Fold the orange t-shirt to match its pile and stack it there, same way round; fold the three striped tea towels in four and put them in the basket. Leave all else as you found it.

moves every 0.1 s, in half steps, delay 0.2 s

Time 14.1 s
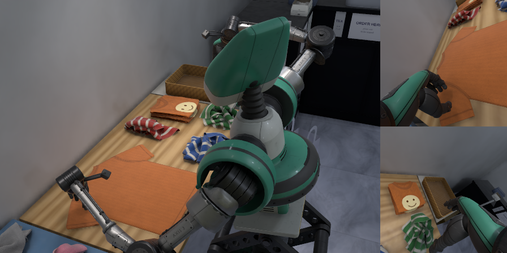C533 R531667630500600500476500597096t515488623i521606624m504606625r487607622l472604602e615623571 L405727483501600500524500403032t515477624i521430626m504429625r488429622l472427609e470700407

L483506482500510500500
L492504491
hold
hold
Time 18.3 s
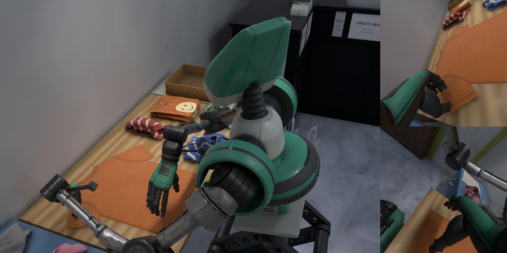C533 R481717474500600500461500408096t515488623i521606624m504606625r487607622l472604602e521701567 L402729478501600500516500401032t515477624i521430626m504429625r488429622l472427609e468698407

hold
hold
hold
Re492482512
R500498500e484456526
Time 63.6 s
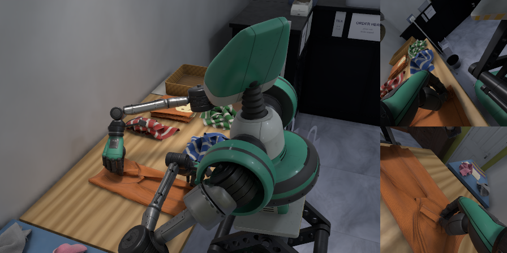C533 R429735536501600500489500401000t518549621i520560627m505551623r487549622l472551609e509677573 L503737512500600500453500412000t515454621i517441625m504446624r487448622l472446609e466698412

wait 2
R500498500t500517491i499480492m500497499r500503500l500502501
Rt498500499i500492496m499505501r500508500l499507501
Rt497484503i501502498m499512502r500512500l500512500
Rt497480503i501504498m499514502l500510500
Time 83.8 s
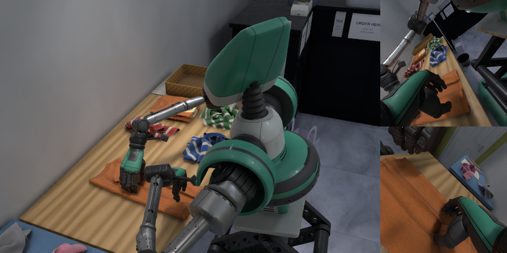C533 R448738520499600500473500404060t515509624i521584625m504584625r487585622l472587609e524681585 L488721487504600508472509404032t515477624i521429625m504429625r487429622l473427610e476679377

R485502502500496500500t499501501
R482502500501494499500m500501500
R480502501501494499500
R480502501500494500500
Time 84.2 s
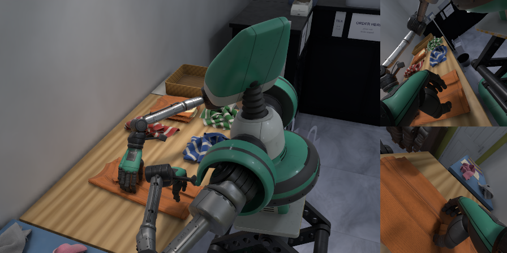C533 R446738520499600500475500403060t515509624i521584625m504584625r487585622l472587609e522681583 L488721487504600508472509404032t515477624i521429625m504429625r487429622l473427610e476679377

R482502502500496500500
R482502502500496500500
R480502501500494500500
R479502503500494500500i500499500
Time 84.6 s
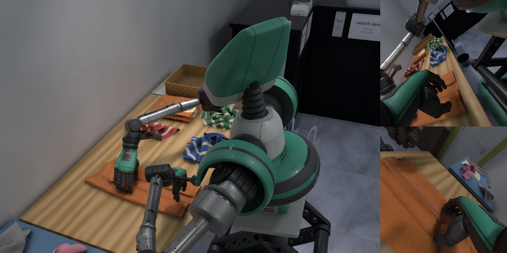C533 R442738521500600500479500402060t515510625i521584625m504584625r487585622l472587609e518681580 L488721487504600508472509404032t515477624i521429625m504429625r487429622l473427610e476679377

R479502503501494499500
R482502502
R483502501500496500500
R486500501500496500500t499500499
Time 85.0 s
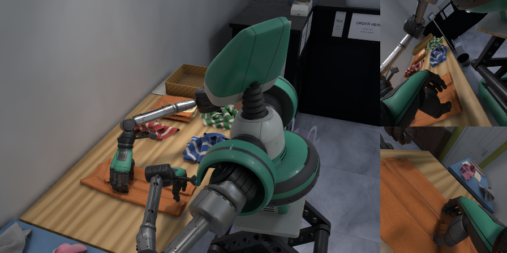C533 R438738521500600500483500402060t515510625i521584625m504584625r487585622l472587609e515681577 L488721487504600508472509404032t515477624i521429625m504429625r487429622l473427610e476679377

R489502501
R494502500501498501500t499499499
hold
R499502501
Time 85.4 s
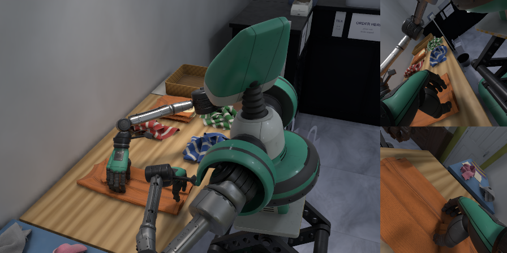C533 R435738521501600500485500401059t515510624i521584625m504584625r487585622l472587609e513681575 L488721487504600508472509404032t515477624i521429625m504429625r487429622l473427610e476679377

Rm499501501
Rt500500501
R500498500t500507501i500494500m500495500r500494500l500494500 L490498499497498500500t500501500i500499500m500499500r500499500l500499500
R500490503500502500500t500513501i500489500m500489500r500489500l500488500 L474498499496494502500
R500478506500504500500t500512500i500488500m500488500r500488500l500488500 L455498500495488503500
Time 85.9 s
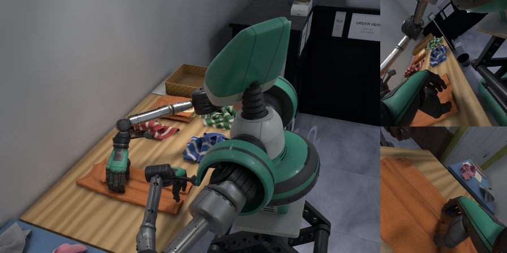C533 R435738521500600500485500401060t515509624i521584625m504584625r487585622l472587609e513681575 L488721487504600508472509404032t515477624i521429625m504429625r487429622l473427610e476679377

R502466507500504500500t500506499i500497499m500498499r500495500l500495500 L438496498492482503500
R503462508500506500500t502520495i500489498m500494498r500494500l500495500 L428494500490478505500
R502466515500510500500t503532490i499483496m500491498r500495500l500495500 L424496501492478503500
R500472527500516500500t500497501i500501501m500499501r500498500l500499500 L421498504493478502500
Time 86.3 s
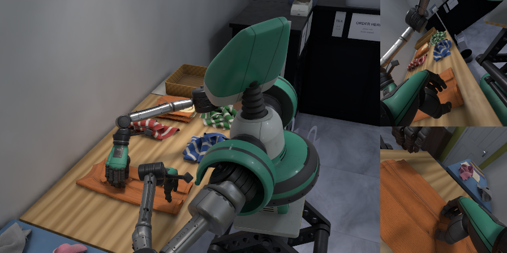C533 R435733522500600500483500402038t515521624i521573625m504575625r488573622l472575609e514679577 L477720486502600503482503402034t515478624i521428625m504428625r487428622l473426610e474678378

R499480540499524499500t499487503i500506501m500501501r500501500 L421498507496480502500e487496515
R500484545499528499500i501510502 L423498511499480501500e487496515
R500484545500528500500 L423500511501480501500
R498486547500528500500 L424500510501482501500
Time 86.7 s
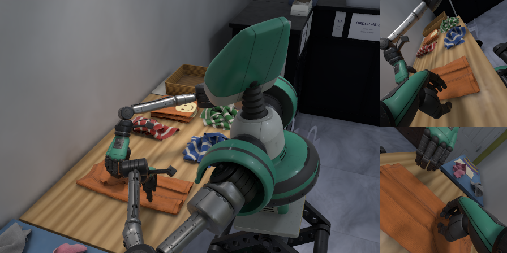C533 R435728529500600500469500405029t516526624i521570625m504572625r487571622l472573609e519677582 L460719487500600499498499400034t515478624i521428625m504428625r487428622l473426610e471678381

R498486547500530500500 L421500510500482503500
R500486548500530500500 L423500511499480501500
R498484547500528500500e525482523 L423500511500480500500
R495486544500528500500 L426498517501482501500
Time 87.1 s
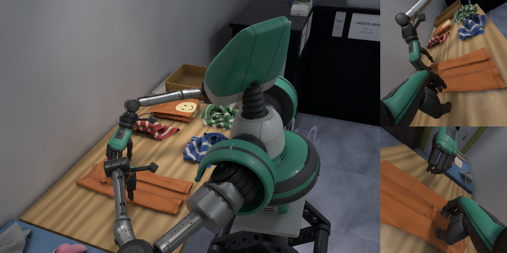C533 R435725539500600500449500414034t515523624i521572625m504572625r487571622l472573609e525675588 L443720489500600499512499401034t515478624i521428625m504428625r487428622l473426610e468679386

R489490539500530500500 L430500524501484501500
R483498533500530500500 L437506532499484501500
R475502528500530500500 L441510541499484501500
R470504524501532499500 L446510548500486503500
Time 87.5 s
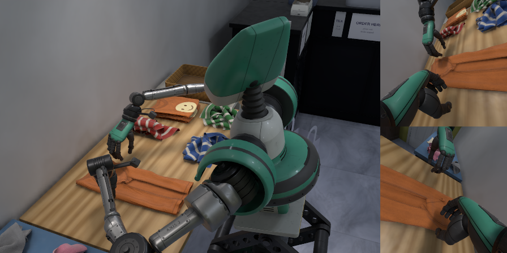C533 R433722548500600499431500427034t515523624i521572625m504572625r487571622l472573609e528672591 L427720493501600500525500403034t515478624i521428625m504428625r487428622l473426610e464681394

R470504521503532500500 L449510551501486501500e478502558
R472504523501532501500 L449508551501486501500
R472504523500532500500 L447508550500486503500
R470506521500530500500 L448510552500486503500
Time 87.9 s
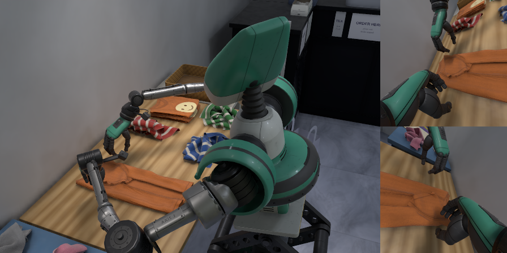C533 R426723554501600500415500448034t515523624i521572625m504572625r487571622l472573609e526672590 L414722504501600500537499407034t515478624i521428625m504428625r487428622l473426610e459682407

R468508517501530501500 L449512554501486501500
R464512510501528501500 L455516556501490501500
R459516498501522501500e469498478 L459520560500492503500
R458520490500516500500e466500472 L467522561
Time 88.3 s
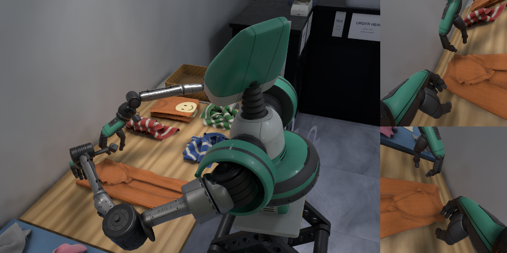C533 R420725557501600500406500466034t515523624i521572625m504572625r487571622l472573609e523672587 L404725514501600500545499411034t515478624i521428625m504428625r487428622l473426610e457682422

R461520489500514500500 L473520557501496501500
R470520489500512500500 L478518545
R478512491501508501500 L483514533
R487506494501504501500 L491506522500498503500
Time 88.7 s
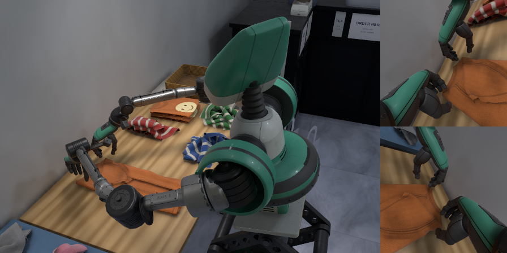C533 R411729556501600500403501478034t515523624i521572625m504572625r487571622l472573609e515673581 L397729526501600500548499412034t515478624i521428625m504428625r487428622l473426610e457681439

hold
hold
hold
L500500500
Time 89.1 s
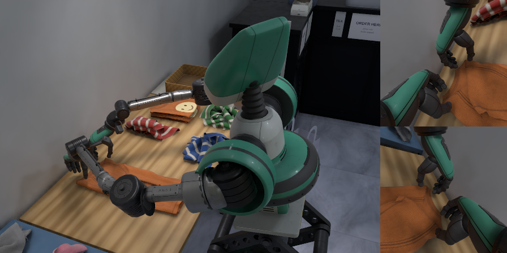C533 R409731554501600500402501480034t515523624i521572625m504572625r487571622l472573609e514673579 L395731530500600500549500413034t515478624i521428625m504428625r487428622l473426610e458680442

hold
hold
R500504500 L501504499
R500510500 L503510497
R500516500 L504516498
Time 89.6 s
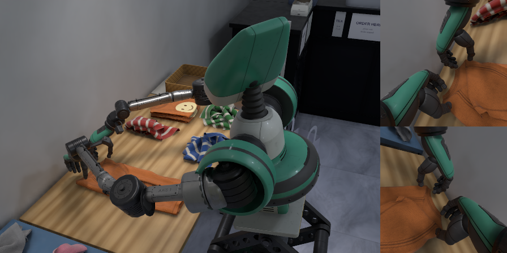C533 R409731555501600500402501480034t515523624i521572625m504572625r487571622l472573609e514673579 L395731530500600500549500413034t515478624i521428625m504428625r487428622l473426610e458680442

R500520500 L504520498
R501520499 L504520498
R501518499 L505518497
R500514500 L504514498
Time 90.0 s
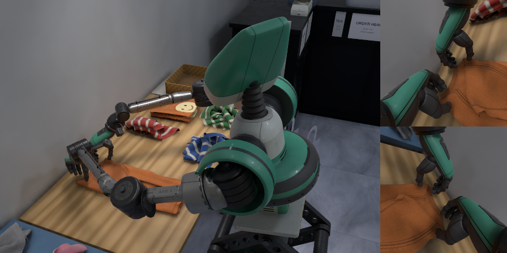C533 R409735554501600500402501480034t515523624i521572625m504572625r487571622l472573609e514675579 L396735529500600500549500413034t515478624i521428625m504428625r487428622l473426610e459682442

R500510500 L503510500
hold
L501500499
hold
